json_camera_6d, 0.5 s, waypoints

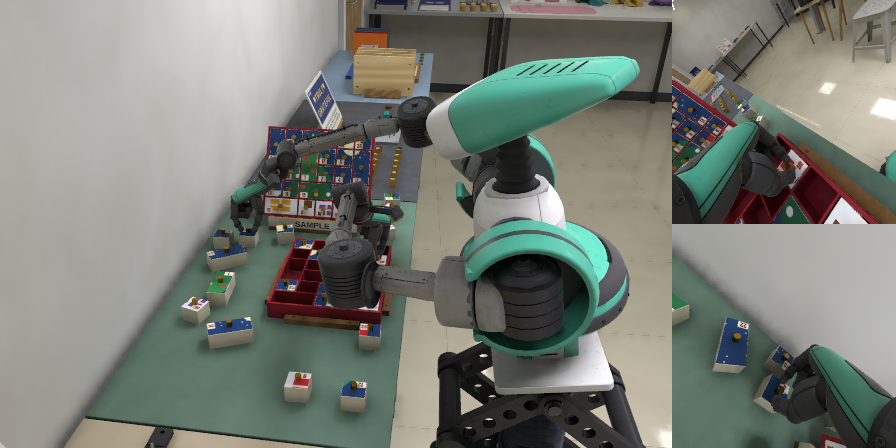R -226 8 1665, 0 89 46, -100 -3 5, 9, tips 15 30 124, 15 64 125, 6 43 74, -10 40 66, -22 39 59. L 98 70 1535, 1 88 48, -51 42 -75, 2, tips 15 -34 124, 16 -58 126, 6 -44 67, -10 -41 60, -22 -40 55. Base. Camera 826, 0 -89 -46
{"right": {"position": [-0.226, 0.008, 1.665], "rotation": [-0.058, 0.459, -0.887, -0.998, -0.030, 0.049], "gripper": 0.009, "thumb": [0.015, 0.030, 0.124], "index": [0.015, 0.064, 0.125], "middle": [0.006, 0.043, 0.074], "ring": [-0.010, 0.040, 0.066], "little": [-0.022, 0.039, 0.059]}, "left": {"position": [0.098, 0.070, 1.535], "rotation": [0.861, 0.234, -0.451, -0.508, 0.417, -0.753], "gripper": 0.002, "thumb": [0.015, -0.034, 0.124], "index": [0.016, -0.058, 0.126], "middle": [0.006, -0.044, 0.067], "ring": [-0.010, -0.041, 0.060], "little": [-0.022, -0.040, 0.055]}, "base": [0.000, 0.000, 0.000]}

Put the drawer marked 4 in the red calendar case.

{"right": {"position": [-0.226, 0.008, 1.665], "rotation": [-0.058, 0.459, -0.887, -0.998, -0.030, 0.050], "gripper": 0.001, "thumb": [0.015, 0.035, 0.124], "index": [0.016, 0.059, 0.125], "middle": [0.006, 0.043, 0.074], "ring": [-0.010, 0.040, 0.066], "little": [-0.021, 0.039, 0.059]}, "left": {"position": [0.098, 0.070, 1.535], "rotation": [0.861, 0.235, -0.450, -0.508, 0.417, -0.754], "gripper": 0.002, "thumb": [0.015, -0.033, 0.124], "index": [0.016, -0.059, 0.126], "middle": [0.006, -0.044, 0.067], "ring": [-0.010, -0.041, 0.060], "little": [-0.022, -0.040, 0.055]}, "base": [0.000, 0.000, 0.000]}
